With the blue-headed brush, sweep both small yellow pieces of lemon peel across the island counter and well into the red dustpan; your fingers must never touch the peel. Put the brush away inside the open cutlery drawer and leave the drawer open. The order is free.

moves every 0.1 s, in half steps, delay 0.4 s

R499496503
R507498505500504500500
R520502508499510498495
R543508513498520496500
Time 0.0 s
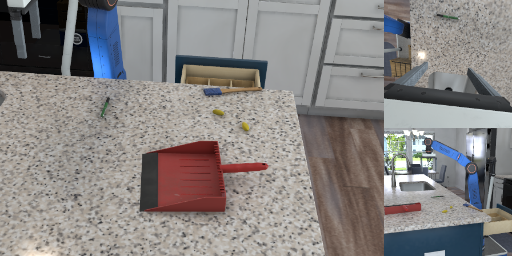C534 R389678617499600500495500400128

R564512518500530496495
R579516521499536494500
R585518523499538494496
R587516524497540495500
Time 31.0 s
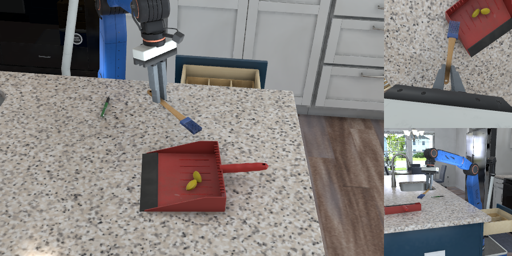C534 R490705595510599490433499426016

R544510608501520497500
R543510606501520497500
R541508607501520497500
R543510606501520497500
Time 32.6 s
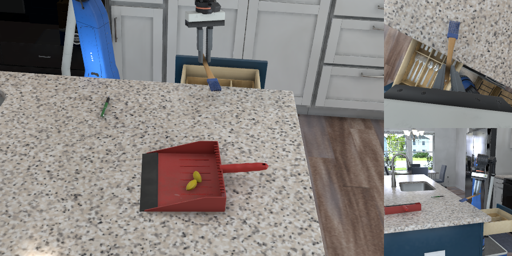C534 R524715683504598481403499475016

R544522604500520500500
R539534599500518500500
R533562580502514499500
R524584558502510499500
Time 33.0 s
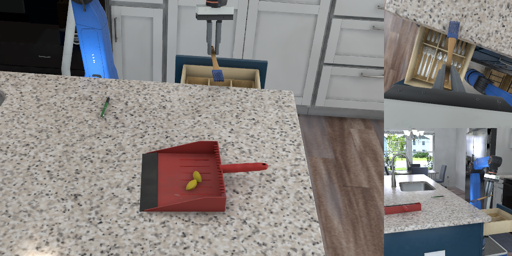C534 R533718705502598480401500489016

R513598534502506499500
R508598519
R502578508
R501552502
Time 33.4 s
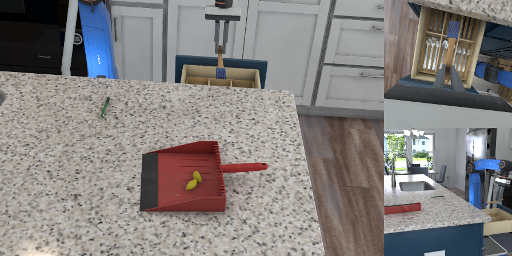C534 R539728723500598478400500500016

R500524500
hold
R498496501
hold
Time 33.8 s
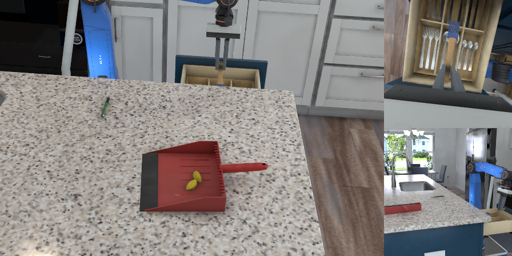C534 R541747727500598479400500502016

R498500501
R502516499
R505534497502500499500
R504550495
R502554495
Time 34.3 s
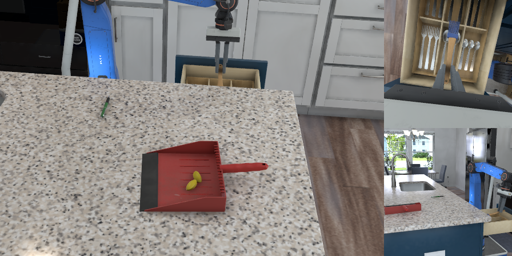C534 R541749727500598479400500502016

R499546494496500500500
R499530494488500499500
R499520498485500501500
R500516500485500501500
